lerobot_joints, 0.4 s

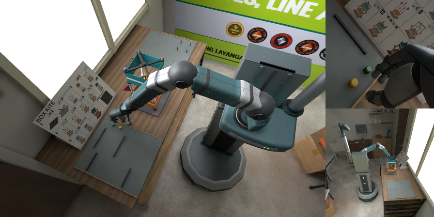R joints 77 60 85 -2 0, 225 -638 61, 0 0 -100, 23 -97 0, 24, tips 15 27 124, 24 66 126, 6 66 125. Torso joints 698. Base. Camera 547 -184 1076, -43 -22 -88, -40 92 -3
{"j1.pos": 76.8, "j2.pos": 59.8, "j3.pos": 85.5, "j4.pos": -2.5, "j5.pos": 0.0, "grip.pos": 25, "thumb_x.pos": 14.9, "thumb_y.pos": 27.0, "thumb_z.pos": 124.1, "index_x.pos": 24.2, "index_y.pos": 66.0, "index_z.pos": 125.5, "middle_x.pos": 6.5, "middle_y.pos": 66.4, "middle_z.pos": 125.5, "t1.pos": 697.7, "forward.pos": 0.0, "left.pos": 0.0, "turn_left.pos": 0.0}

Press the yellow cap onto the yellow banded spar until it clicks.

{"j1.pos": 75.2, "j2.pos": 62.5, "j3.pos": 84.2, "j4.pos": -3.9, "j5.pos": -0.1, "grip.pos": 26, "thumb_x.pos": 15.0, "thumb_y.pos": 26.9, "thumb_z.pos": 124.1, "index_x.pos": 24.3, "index_y.pos": 65.9, "index_z.pos": 125.5, "middle_x.pos": 6.5, "middle_y.pos": 66.4, "middle_z.pos": 125.5, "t1.pos": 697.7, "forward.pos": -0.2, "left.pos": 0.0, "turn_left.pos": 0.0}
